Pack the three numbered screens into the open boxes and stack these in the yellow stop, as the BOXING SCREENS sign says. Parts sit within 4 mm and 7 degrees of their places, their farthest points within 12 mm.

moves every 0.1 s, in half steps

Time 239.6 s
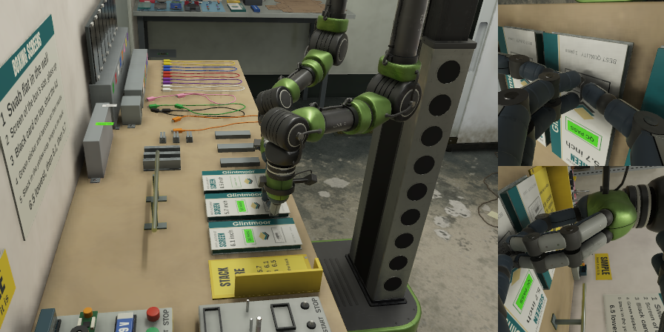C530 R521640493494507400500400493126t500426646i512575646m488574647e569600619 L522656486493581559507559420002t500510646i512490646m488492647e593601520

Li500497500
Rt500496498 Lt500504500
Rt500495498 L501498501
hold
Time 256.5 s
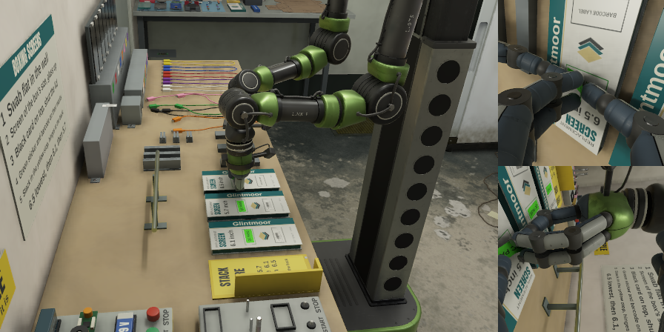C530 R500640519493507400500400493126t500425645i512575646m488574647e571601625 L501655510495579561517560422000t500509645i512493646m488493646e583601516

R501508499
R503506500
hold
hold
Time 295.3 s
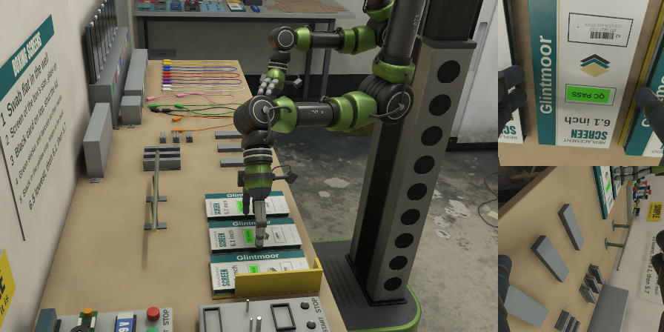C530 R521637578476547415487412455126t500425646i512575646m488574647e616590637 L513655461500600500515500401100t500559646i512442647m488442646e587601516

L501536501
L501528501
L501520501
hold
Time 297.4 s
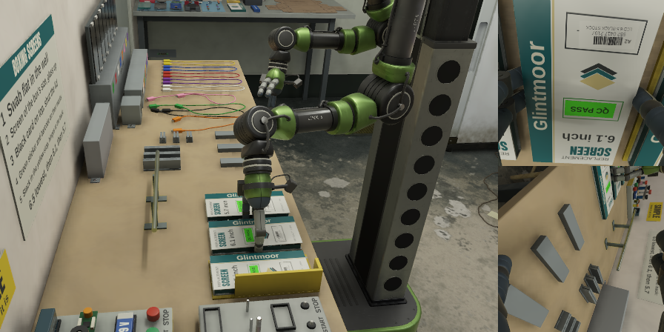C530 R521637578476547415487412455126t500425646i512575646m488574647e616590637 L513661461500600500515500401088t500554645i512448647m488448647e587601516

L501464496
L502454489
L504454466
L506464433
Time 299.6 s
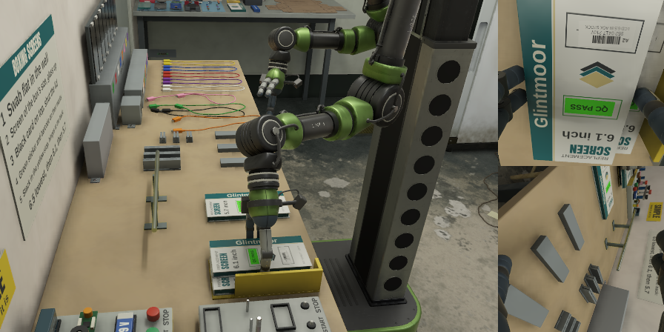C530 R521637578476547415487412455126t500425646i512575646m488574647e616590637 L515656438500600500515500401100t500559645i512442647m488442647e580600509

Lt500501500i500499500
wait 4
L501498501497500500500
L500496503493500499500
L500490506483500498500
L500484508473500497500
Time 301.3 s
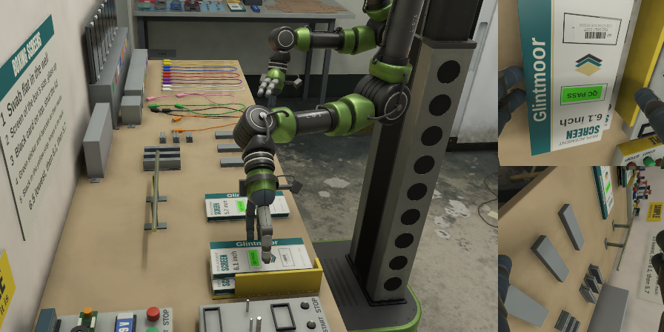C530 R521637578476547415487412455126t500425646i512575646m488574647e616590637 L515650438505594467514466407101t500559645i512441647m488441646e585601515

L504498474
L504498477
L503500481
L504500487
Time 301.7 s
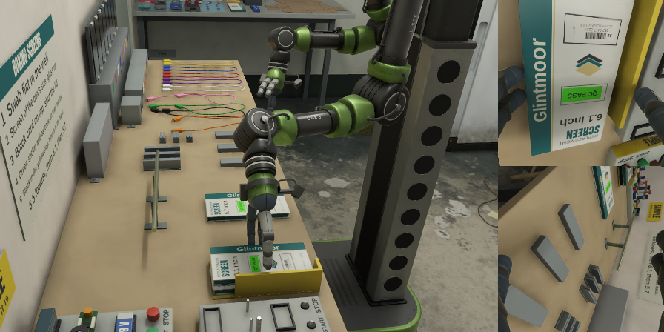C530 R521637578476547415487412455126t500425646i512575646m488574647e616590637 L516650433505594467514466407100t500559645i512442647m488442646e584601514

hold
hold
L501498499
hold
hold
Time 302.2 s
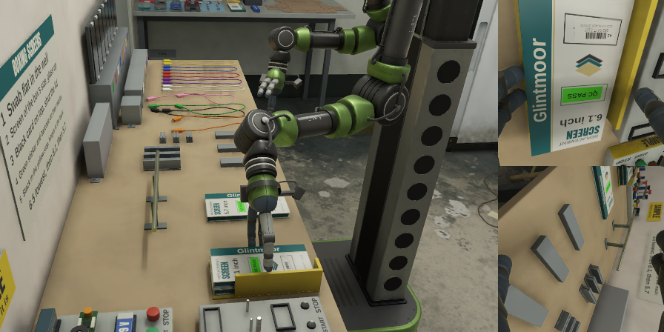C530 R521637578476547415487412455126t500425646i512575646m488574647e616590637 L516650432505594467514466407100t500559645i512442647m488442646e583601513

hold
L502496504
L501492511
L498484523
L496478537
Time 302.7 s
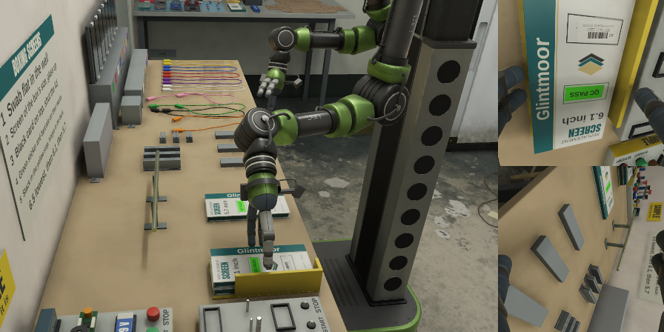C530 R521637578476547415487412455126t500425646i512575646m488574647e616590637 L516649433505594466514466407100t500559645i512442647m488442646e584601514

L493474558503500500500
L492478581507500501500
L492488602514500502500
L489500617521500503500
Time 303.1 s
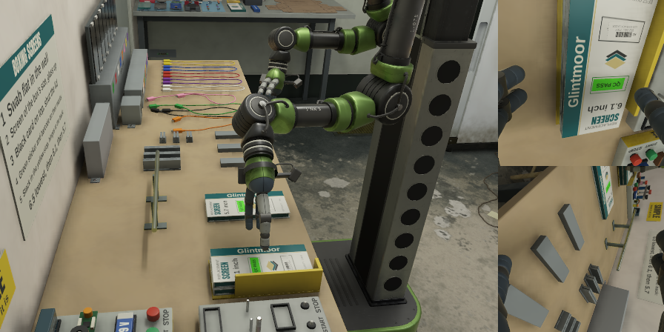C530 R521637578476547415487412455126t500425646i512575646m488574647e616590637 L514646444504595469514469406100t500559645i512442647m488442646e587601516

L489510627527500503500
L487514631529500504500
L488516634529500504500
L488516634529500504500
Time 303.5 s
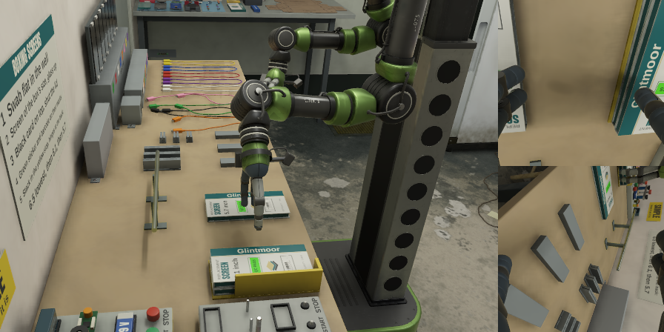C530 R521637578476547415487412455126t500425646i512575646m488574647e616590637 L511648465502598482515482403100t500559645i512442647m488442646e590601518

L487516628527500503500
L488514618526500501500
L490510595523500502500
L494508570517500502500
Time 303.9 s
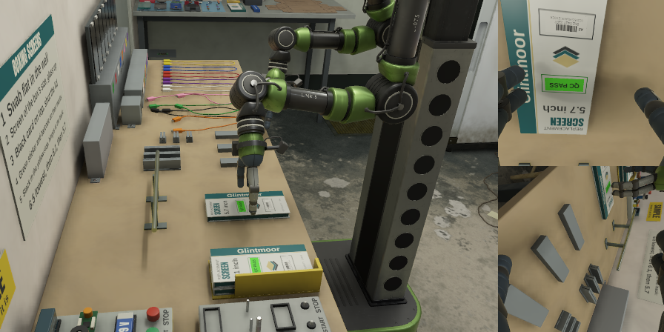C530 R521637578476547415487412455126t500425646i512575646m488574647e616590637 L509650484501600495515495401100t500559645i512442647m488442646e591601518

L497504540
hold
hold
hold
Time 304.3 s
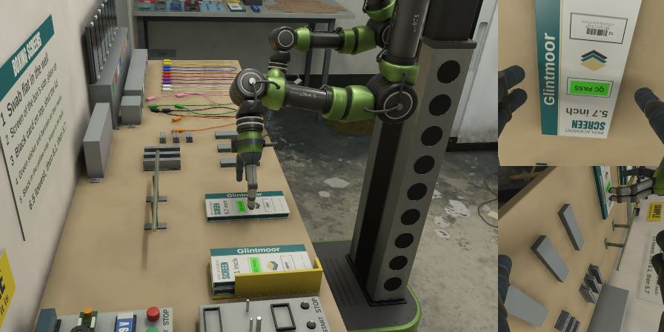C530 R521637578476547415487412455126t500425646i512575646m488574647e616590637 L508651489500600500515500401100t500559645i512442647m488442646e591601518

hold
L500510500
L500522500
L500532500
L501536501
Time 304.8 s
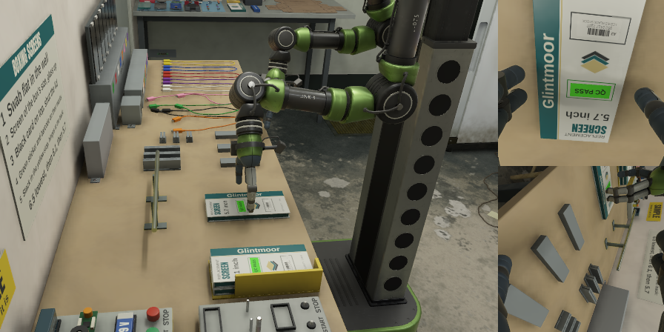C530 R521637578476547415487412455126t500425646i512575646m488574647e616590637 L508654489500600500515500401100t500559645i512442647m488442646e591601518

L501536501
L501536501
L501528501
L501520499
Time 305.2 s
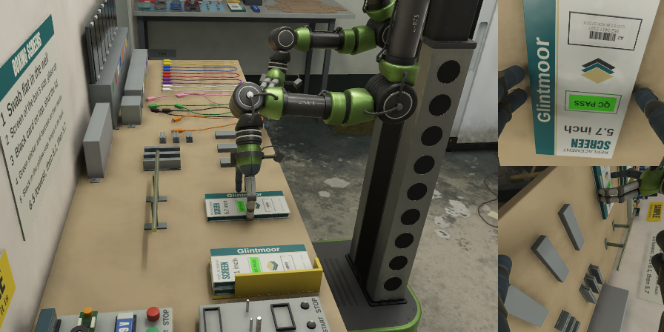C530 R521637578476547415487412455126t500425646i512575646m488574647e616590637 L508659490500600500515500401100t500559645i512442647m488442646e591601518

hold
hold
L501500501
L501500501
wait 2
Lt500491500i500509500m500509500
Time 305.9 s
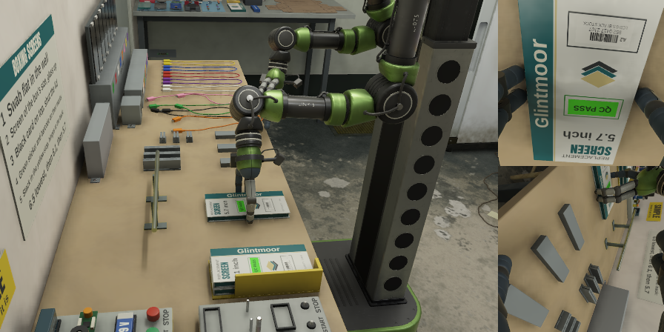C530 R521637578476547415487412455126t500425646i512575646m488574647e616590637 L508661489500600500515500401100t500559645i512442647m488442646e591601518

Lt500487500i500512500m500512500
Lt500487500i500512500m500512500
Lt500497501i500501501m500501501
Lt500494501i500503501m500504501
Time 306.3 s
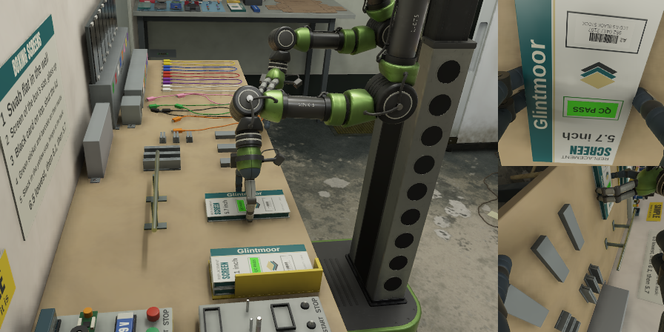C530 R521637578476547415487412455126t500425646i512575646m488574647e616590637 L508661489500600500515500401090t500554645i512447646m488447646e591601518

Lt500490501i500506501m500507501
Li500507500
Li500508500m500508500
hold
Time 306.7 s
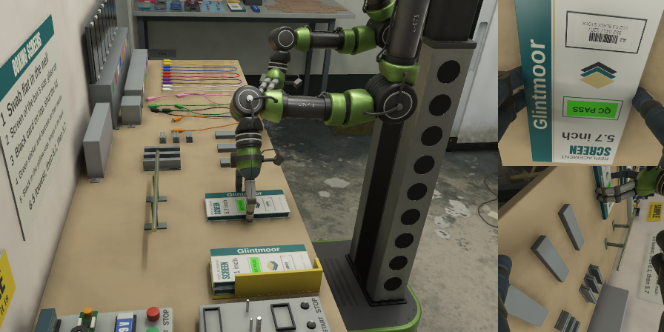C530 R521637578476547415487412455126t500425646i512575646m488574647e616590637 L508661489500600500515500401089t500554645i512448647m488448647e591601518

hold
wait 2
L500494500
L501484501
L501472501
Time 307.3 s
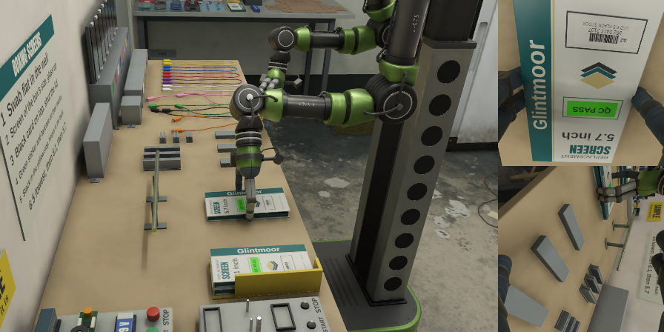C530 R521637578476547415487412455126t500425646i512575646m488574647e616590637 L508660489500600500515500401089t500554645i512448647m488448647e591601518

L501458501
L501450499
L503444494
L504448477
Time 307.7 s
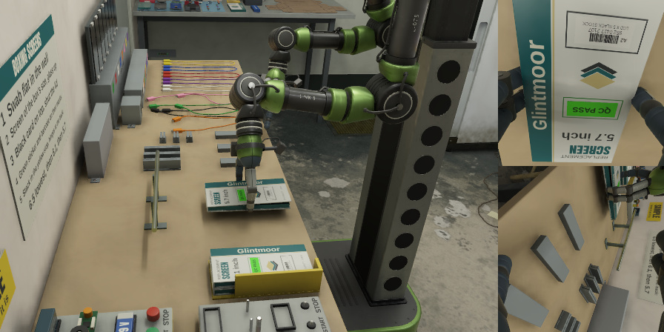C530 R521637578476547415487412455126t500425646i512575646m488574647e616590637 L508652489500600500515500401089t500554645i512448647m488448647e591601518

L507458450
L511472419
L512484390
L516492372
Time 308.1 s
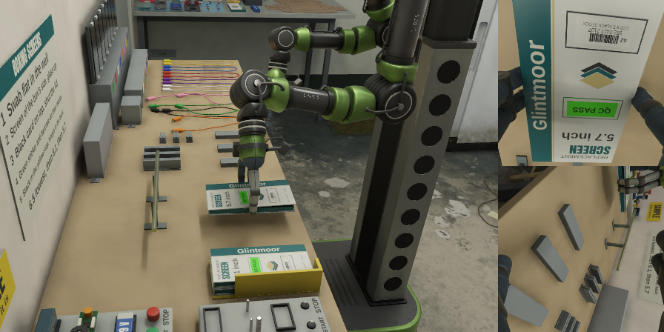C530 R521637578476547415487412455126t500425646i512575646m488574647e616590637 L510648476500600500515500401089t500554645i512448647m488448647e590601518

L516498362
L519498359
L518498357
L518500366
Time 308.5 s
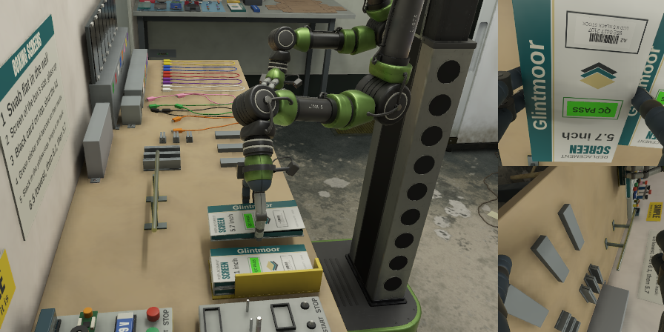C530 R521637578476547415487412455126t500425646i512575646m488574647e616590637 L512648457500600501515501401089t500554645i512448647m488448647e585601515

L515502379
L513508407
L509514439
L505516467
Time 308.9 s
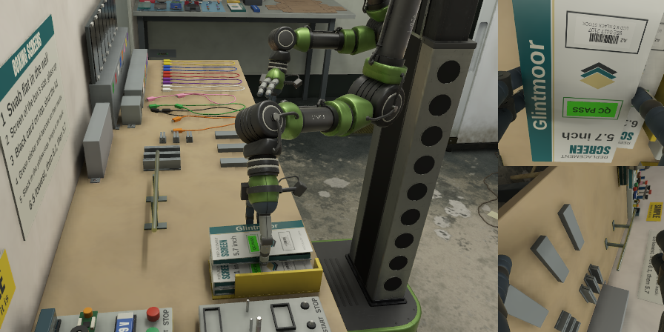C530 R521637578476547415487412455126t500425646i512575646m488574647e616590637 L514650439500600501515501401089t500554645i512448647m488448647e580600510

L503514484
L501508496
hold
L501500501
hold
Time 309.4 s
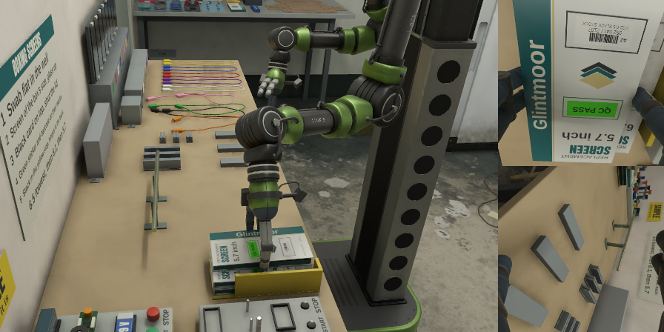C530 R521637578476547415487412455126t500425646i512575646m488574647e616590637 L515651438500600500515500401089t500554645i512448647m488448647e579600509

hold
L501500501t500495500i500503500m500504500
Lt500501500i500500501m500500501
Lt500502500i500499500m500499500
Lt500503500i500498500m500498500
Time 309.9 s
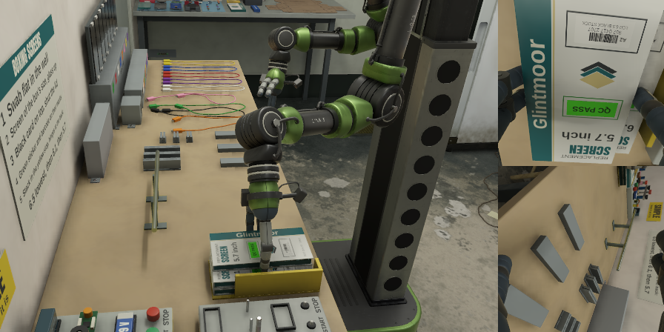C530 R521637578476547415487412455126t500425646i512575646m488574647e616590637 L515652438500600500515500401092t500555645i512446647m488446647e580600509

Lt500503500i500496500m500496500
Lt500503500
hold
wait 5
L501498501499500499500
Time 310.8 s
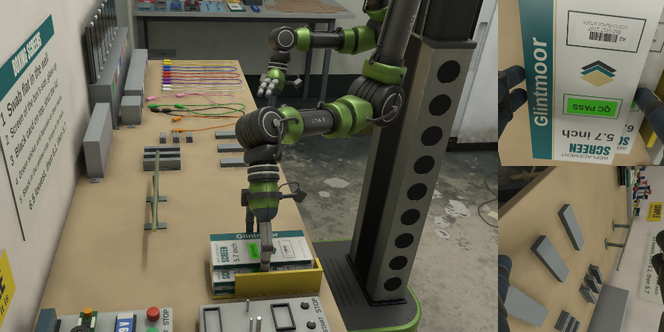C530 R521637578476547415487412455126t500425646i512575646m488574647e616590637 L515652438500600500515500401099t500559645i512443647m488443647e580600509

L501496501496500499500
L502492504489500498500
L502486507479500497500
L502480510469500496500
